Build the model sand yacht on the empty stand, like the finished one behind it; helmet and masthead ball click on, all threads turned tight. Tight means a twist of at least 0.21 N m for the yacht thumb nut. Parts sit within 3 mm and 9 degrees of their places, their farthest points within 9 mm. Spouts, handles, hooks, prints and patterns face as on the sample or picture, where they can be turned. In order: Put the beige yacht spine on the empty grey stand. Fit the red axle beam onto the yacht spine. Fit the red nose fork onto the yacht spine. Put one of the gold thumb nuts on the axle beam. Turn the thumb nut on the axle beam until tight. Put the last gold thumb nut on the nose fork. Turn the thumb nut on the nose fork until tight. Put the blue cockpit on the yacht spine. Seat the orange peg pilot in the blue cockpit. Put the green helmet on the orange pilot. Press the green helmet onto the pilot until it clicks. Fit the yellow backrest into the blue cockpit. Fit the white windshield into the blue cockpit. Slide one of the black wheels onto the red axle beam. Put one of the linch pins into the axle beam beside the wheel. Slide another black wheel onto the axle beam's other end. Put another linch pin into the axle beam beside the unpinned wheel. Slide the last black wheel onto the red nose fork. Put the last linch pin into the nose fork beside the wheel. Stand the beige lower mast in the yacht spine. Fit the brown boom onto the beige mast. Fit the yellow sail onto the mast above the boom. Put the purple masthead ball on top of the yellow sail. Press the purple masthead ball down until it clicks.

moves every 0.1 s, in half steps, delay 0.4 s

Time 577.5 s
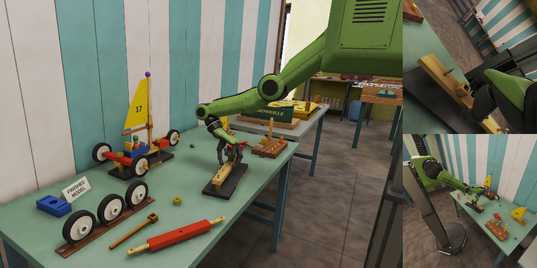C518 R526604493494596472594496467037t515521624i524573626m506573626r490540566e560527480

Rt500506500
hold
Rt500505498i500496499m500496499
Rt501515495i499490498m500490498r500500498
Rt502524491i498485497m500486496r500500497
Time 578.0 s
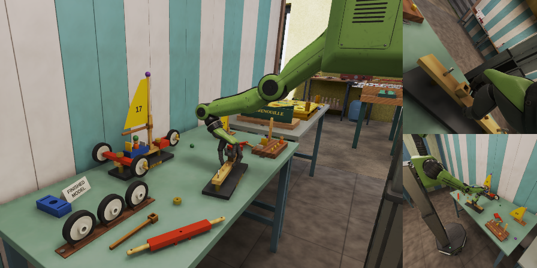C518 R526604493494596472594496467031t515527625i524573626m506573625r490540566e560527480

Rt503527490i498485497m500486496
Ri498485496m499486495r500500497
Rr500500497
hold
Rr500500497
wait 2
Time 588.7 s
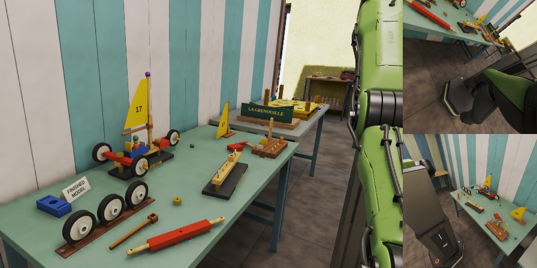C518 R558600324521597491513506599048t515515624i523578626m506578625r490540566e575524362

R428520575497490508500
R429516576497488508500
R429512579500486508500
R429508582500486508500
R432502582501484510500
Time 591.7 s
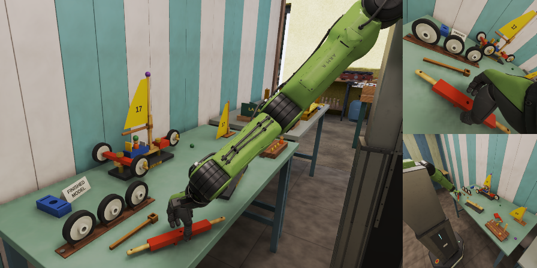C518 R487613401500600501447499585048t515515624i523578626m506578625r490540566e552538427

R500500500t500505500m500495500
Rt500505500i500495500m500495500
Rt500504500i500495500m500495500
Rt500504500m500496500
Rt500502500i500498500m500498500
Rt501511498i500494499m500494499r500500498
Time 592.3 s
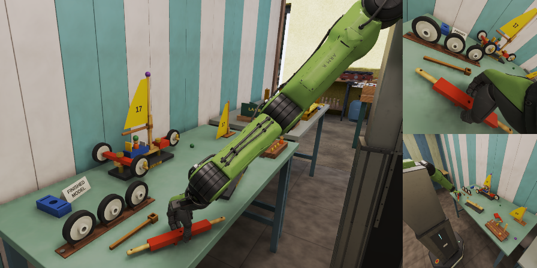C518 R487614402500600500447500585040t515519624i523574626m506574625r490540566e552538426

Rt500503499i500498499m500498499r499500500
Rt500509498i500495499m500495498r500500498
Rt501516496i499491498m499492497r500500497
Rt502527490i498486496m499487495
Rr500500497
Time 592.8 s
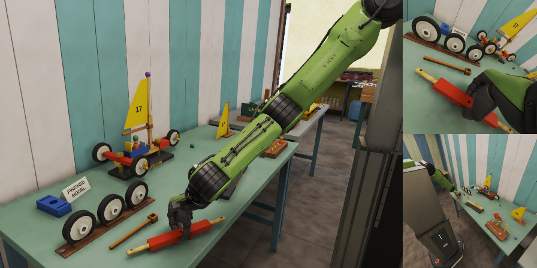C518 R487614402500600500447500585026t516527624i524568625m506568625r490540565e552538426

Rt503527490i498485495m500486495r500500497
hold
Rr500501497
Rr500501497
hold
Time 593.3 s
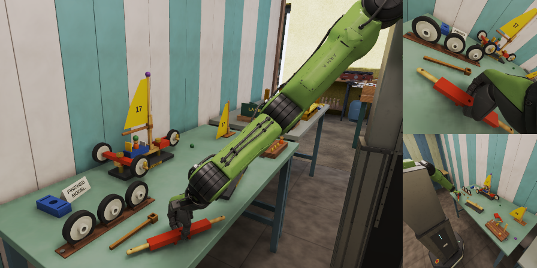C518 R487614402500600500447500585022t515529623i523566625m506566624r490540561e552538426

hold
R501490499i499485496m499487495r500501499
R501480499501500501500
R504470496503502503500
R507460490504506501500
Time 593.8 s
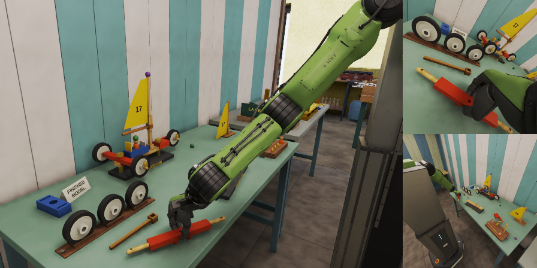C518 R487614402500600500447500585022t516529623i523566625m507566624r490541557e552538426

R517450480504514501500
R527444473503520503500
R534448472503522503500
R533452473501520501500
R527464479501516501500
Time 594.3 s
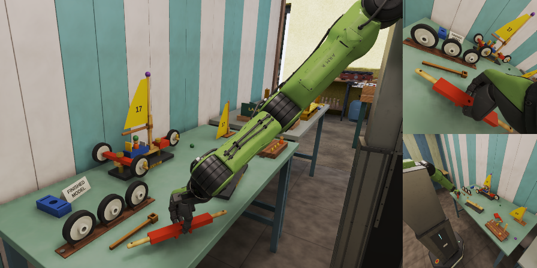C518 R488607400499600503450497587022t516529624i524566625m507566625r490542556e551538428

R520476486501512501500
R511488492500508500500
hold
hold
hold
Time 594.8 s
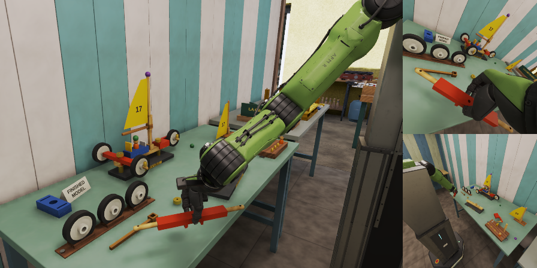C518 R496595394497600505466495594022t516529624i524566625m507566625r490542556e551538425

R500494500
R500482500e500482500
R500464500e500464500
R501452501e500454500
R501446501e499454501
R501446501e499454501
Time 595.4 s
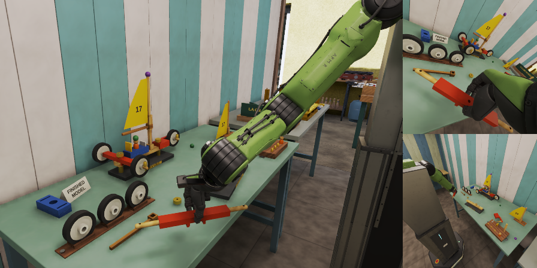C518 R497594393497600505468494595022t516529624i524566625m507566625r490542556e552538425

R500454500e500454500
R500470500e501462499
hold
hold
hold
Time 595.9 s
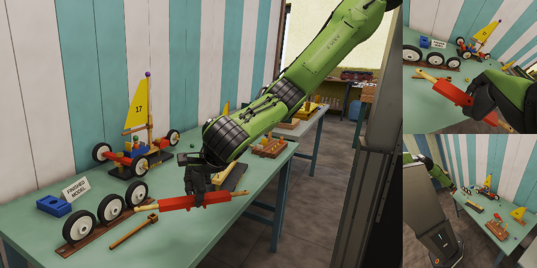C518 R497582393497600505468494595022t516529624i524566625m507566625r490542556e551526425

R500498500
hold
B500500499
B498500490
B494500476
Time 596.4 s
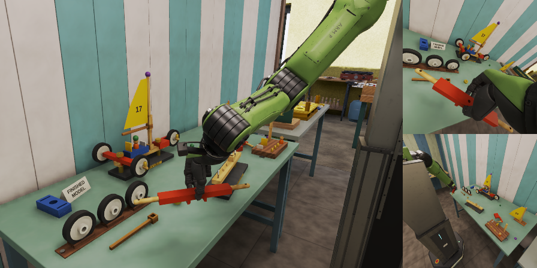C518 R497578393497600505468495595022t516529624i524566625m507566625r490542556e552522424

B489500458
R500498506t504527490i497485495r500501499 B486501445
R502498507 B484501434
B482501429
B482501428
R501498498500500500500 B482501430
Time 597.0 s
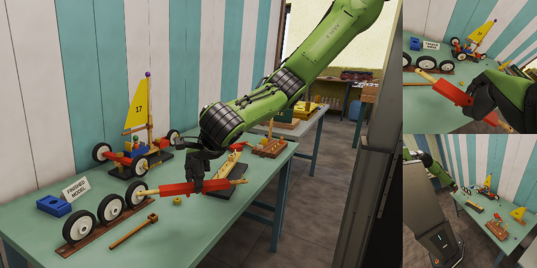C518 R496578404497600505474494596022t516529624i524566625m507566625r490542556e553522432

B484501437
B487501448
B490501462
R498500495 B494500478
hold
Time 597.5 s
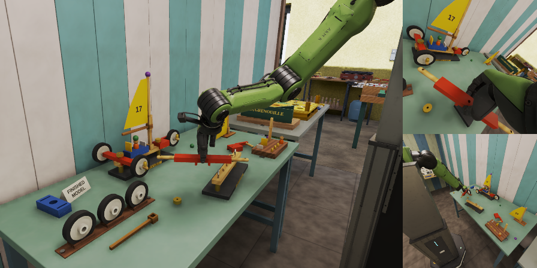C518 R502578451499600506499494600022t517528624i523566625m506565624r490543555e564522464

R500498496
hold
hold
hold
Rt502527490m499488496
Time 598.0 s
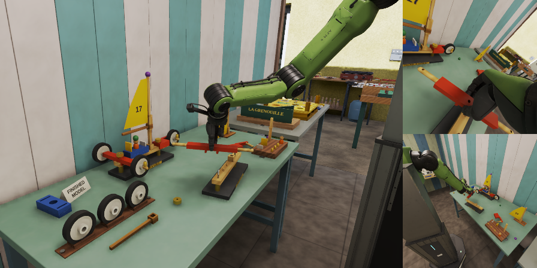C518 R509578472499600505511495599022t517528624i523566625m506565624r490543555e572522477

hold
hold
R505506491499506502500
R511514483497512501500
R517524472497520501500
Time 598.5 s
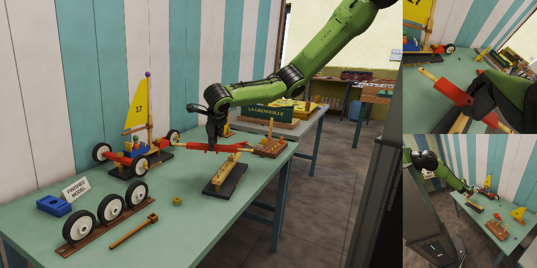C518 R509578472499600506511494599022t516528624i523566625m506565625r490543555e572522477

R520532463497524501500
R521536461497526501500
R519536466497524501500
R513530477500520500500
R509522486500514500500
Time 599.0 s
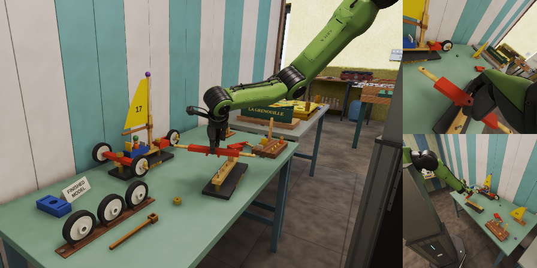C518 R511581469499600505519496598022t516528624i523566625m506565625r490543555e572523474

R505512493t501527490
hold
hold
hold
R497502501499498497500
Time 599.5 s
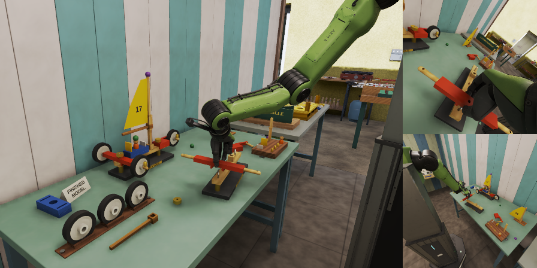C518 R515589461499600503538497593022t516528624i523566625m506565625r490543555e571524464

R497506501498496495500
R497508503498496495500
R497510501
R499510502
R500510500
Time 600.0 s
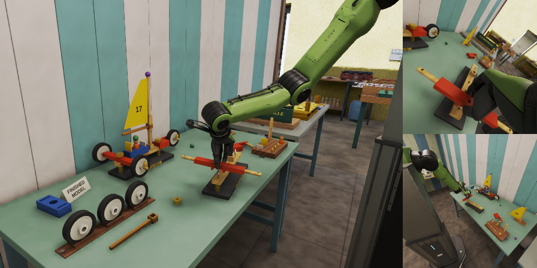C518 R515590461500600503538497593022t515529624i523566625m506566625r490543555e571524464

R500510500
R501510498498500499500
R501510498
R500510500
R500510500
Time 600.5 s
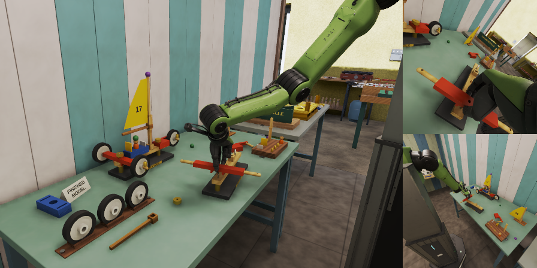C518 R515593461502600502536498593022t515529624i523566625m506566625r490543555e570524463

R500510500
R500512500499500502500
R500512500
R502510501500500500500
R500510500498500499500
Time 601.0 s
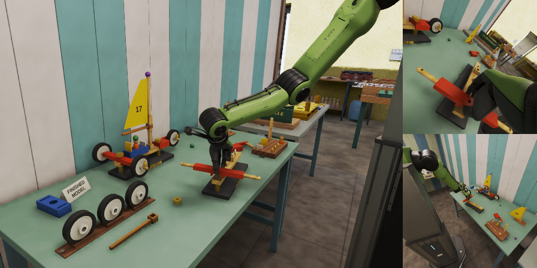C518 R515595461503600501536498593022t515529624i523566625m506566625r490543555e570524461

R500510500
R500510500
R500510500
hold
hold
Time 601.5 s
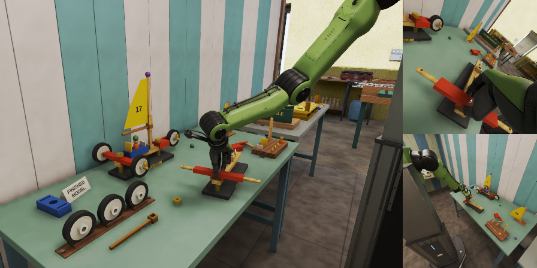C518 R515598461502600500536499593022t515529624i523566625m506566625r490543555e569524460

R500502500500502500500
R500502500500504500500
hold
hold
Rt502521493i499489496m500490496
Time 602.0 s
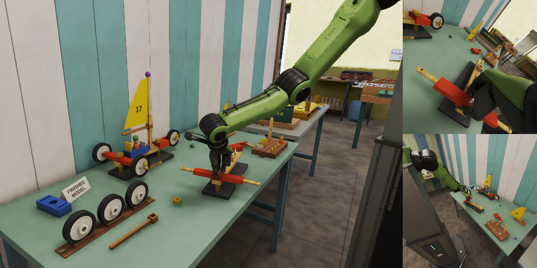C518 R515600461502600499536500593022t515528624i523566625m506566625r490543555e569523460

Rt501507498i500496499m500497499
Rt500499500i500501500m500501500
Rt500498500i500502500m500502500
Rt500497500i500504500m500503500
Rt500497500i500504500m500504500
Rt500492500i500507500m500508500r500498504
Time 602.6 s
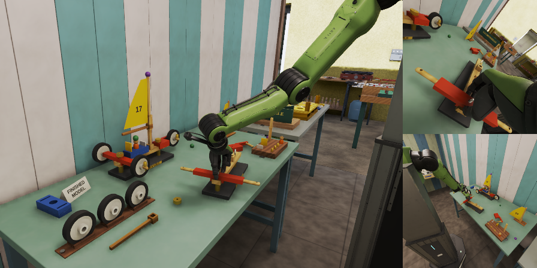C518 R515600461502600499538500593023t514528624i523566625m506566625r490543555e568523459

Rm500506500r500497506
Rr500497507
Rt501499501r500499506
Ri501501500r500500504
Rr500500503
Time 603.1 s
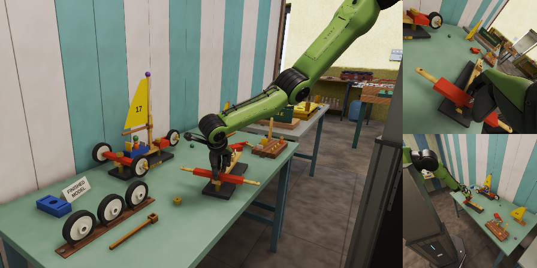C518 R515601461502600499538500593032t514524624i523570625m506570625r490543556e568523459

hold
Rr500500501
hold
R500498500500500500500
R500488500
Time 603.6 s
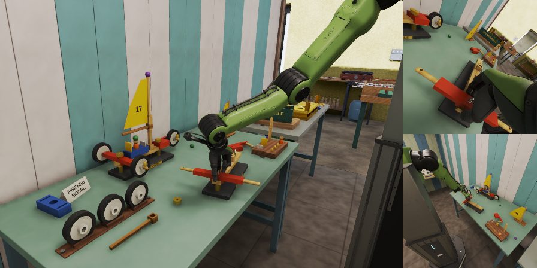C518 R515601461502600499538500593042t515518625i524576625m506575625r490540566e568523459

R500476500502496501500
R494462500500490500500
R488458498498484499500
R481468495494476500500
R476482491491468501500
R472490490489464500500
R471494487489464500500
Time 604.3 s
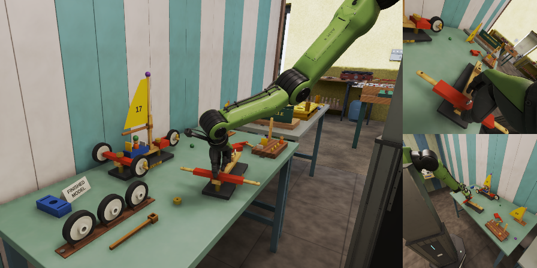C518 R514596461502600500534499594042t515518625i524576625m506575625r490540566e570524462

R471496487489464500500
R471498487491464501500
R473498488493464502500
R473496488493462502500
R473496486495462502500
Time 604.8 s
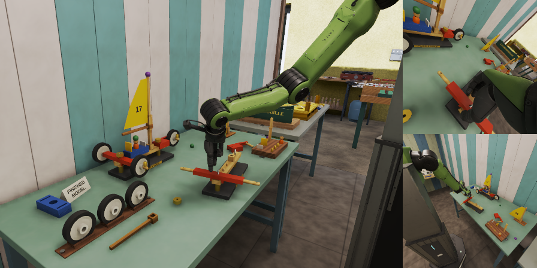C518 R508591459503600493507507599042t515518625i524576625m506575625r490540566e571524466

R473496486495464502500
R473496486497464503500
R473494486497462503500
R473494486499462504500
R473494488500464504500
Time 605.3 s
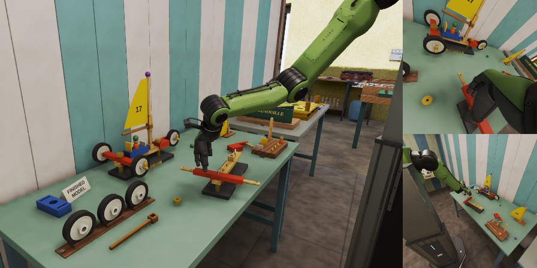C518 R500590455506599488473513595042t515518625i524576625m506575625r490540566e571523468

R474494488500464504500
R475494486502462505500
R475492486502462505500
R474492488504464506500
R474492488504464506500
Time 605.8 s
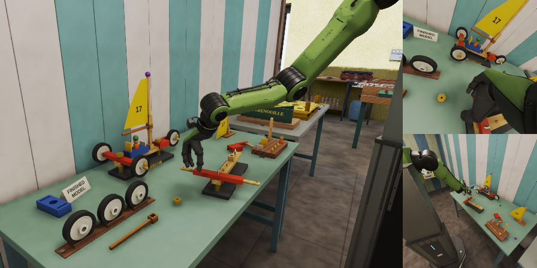C518 R493589452507599488443514581042t515518625i524576625m506575625r490540566e571523470

R477490487506464507500
R477490487505464508500
R476490489507466509500
R478490490508468507500
R482490491508474507500
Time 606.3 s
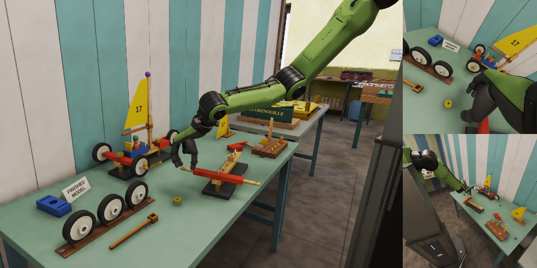C518 R486587449506600494418508557042t515518625i524576625m506575625r490540566e570522471

R488494493504480506500
R491496497502486505500
hold
R498498499502498501500
hold
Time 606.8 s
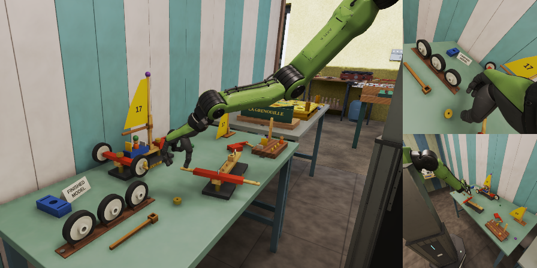C518 R480584446500600501405500530042t515518625i524576625m506575625r490540566e570522471

R501500498500500500500
hold
hold
B500500498
B500500490
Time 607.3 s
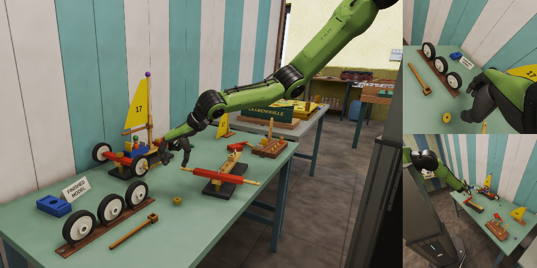C518 R479584446498600503403497524042t515518625i524576625m506575625r490540566e569522472

B501500478
R501500503 B502500466
B502500456
R499500502 B502500447
B502500438
R502500502 B503500431
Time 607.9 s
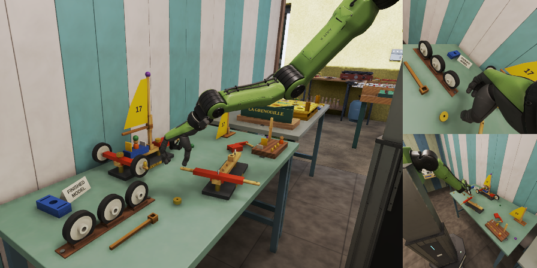C518 R479584451498600503404497527042t515518625i524576625m506575625r490540566e571522474

B503500425
B503500422
B503500421
R502498500 B504500420
B504500420
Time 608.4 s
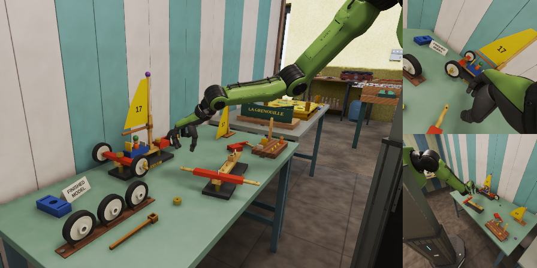C518 R486584486498600504411497546042t515518625i524576625m506575625r490540566e580522490

B503500422
B502500427
B502500434
B503500442
B502500451
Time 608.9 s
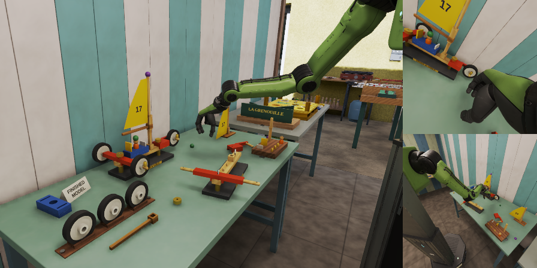C518 R507584533499600504428497569042t515518625i524576625m506575625r490540566e599522509

R497500499 B502500460
B501500470
R499498498 B501500482
hold
R496498497
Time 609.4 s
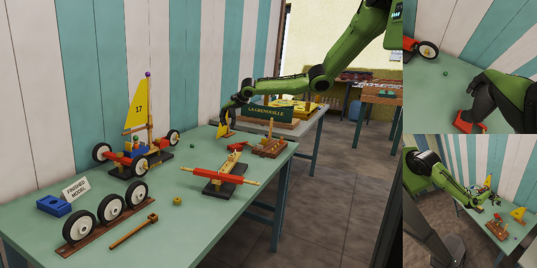C518 R534584564500600504446497584042t515518625i524576625m506575625r490540566e617522520

hold
hold
hold
hold
R500504500
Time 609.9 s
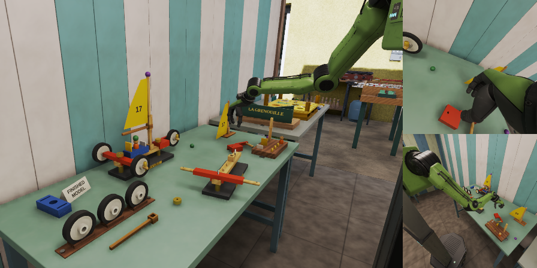C518 R541584571500600504451497587042t515518625i524576625m506575625r490540566e622522522

R499518498e500518500
R499534498e500536500
R500550500e499546498
R498556501e496546497
R499554498e496546497
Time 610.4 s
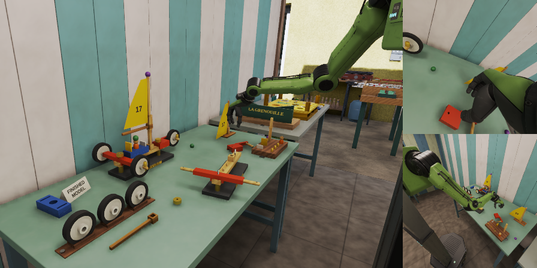C518 R541584570501600504451497587042t515518625i524576625m506575625r490540566e621522522

R499548498e500546500
R499542498e500546500
R500534500e504544503
R500518500e504528503
hold
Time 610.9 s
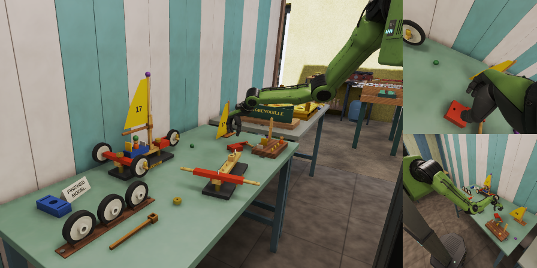C518 R541596570501600503451498587042t515518625i524576625m506575625r490540566e621533522

hold
hold
hold
R504500503t500498500i500501500m500502500
R505500506500502500500t500490500i500510500m500510500
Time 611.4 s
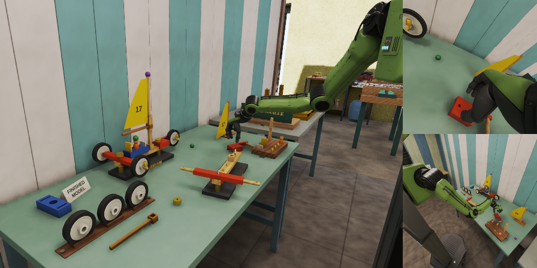C518 R540603570501600504451497587042t515518625i524576625m506575625r490540566e621542522

Rt500487500i500513500m500513500
hold
hold
hold
R502516499
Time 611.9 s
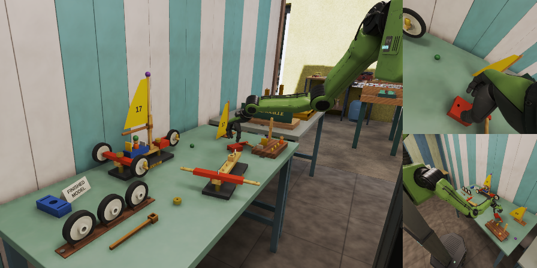C518 R541603571501600504452497588048t515516625i524578625m506578625r490540566e622541522

R502532499498498501500
R500544500496498502500
R499546503496498502500
R500540500497498499500
R502528499497498499500
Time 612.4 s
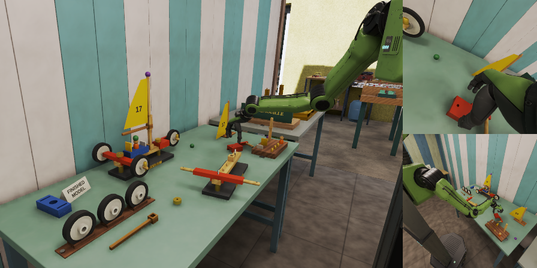C518 R541604571501600504452497588068t515505625i524589625m506589625r490540566e622542522

R500512500
hold
hold
hold
Rt500504500i500494500m500495500
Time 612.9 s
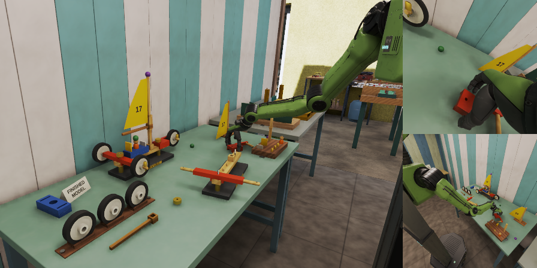C518 R541614571500600501450500587069t515505625i524589625m506589625r490540566e617542520

hold
R501500502t500504500i500494500m500495500
Rt500504500i500495500m500495500
hold
Rt500504500
Rt500502500i500499500
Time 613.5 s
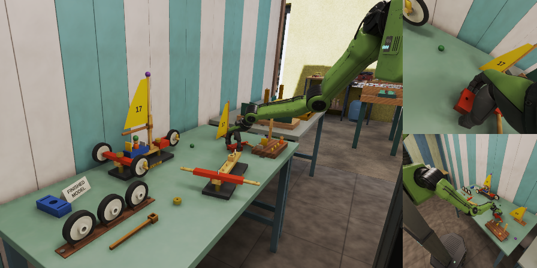C518 R541615571500600500450500587061t515508625i524583625m506584625r490540566e617542520

Rt500510499i499495500m500495499r500500498
Rt500504500i500495500m501495500r500501500
Rt500504500i500495500m501495500r500500501
Rt500504500i500498500m500499500r500500501
Rt501518497i499494499m499494498r500500498
Rt502529493i499488498m499489497r500500497
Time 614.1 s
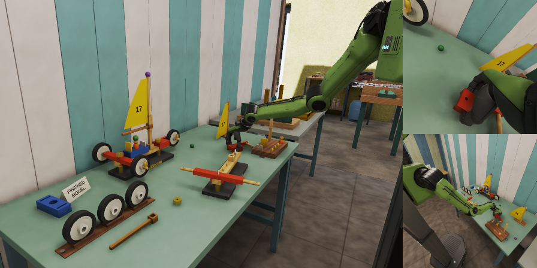C518 R541615571500600500450500587049t515514625i524578625m506579625r490540566e617542520

Rt503532491i498485497m500486496r500500497
Rt503532491i498483497m500484496r500500497
Ri498482496m500484495r500500497
Rr500500497
Ri499483496r500500497
